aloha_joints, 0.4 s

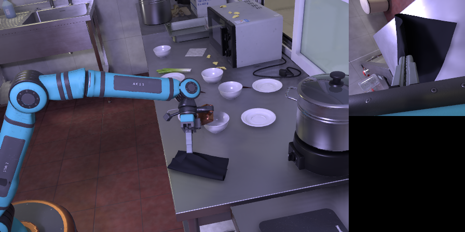R joints -51 27 82 -42 90 27, 676 531 50, 38 -61 -70, -38 59 -71, 2. Camera 1291 -221 800, -56 64 -52, 79 60 -13
[-0.898, 0.478, 1.423, -0.740, 1.565, 0.468, 0.02]

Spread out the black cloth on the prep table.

[-0.881, 0.468, 1.423, -0.659, 1.526, 0.463, 0.00]
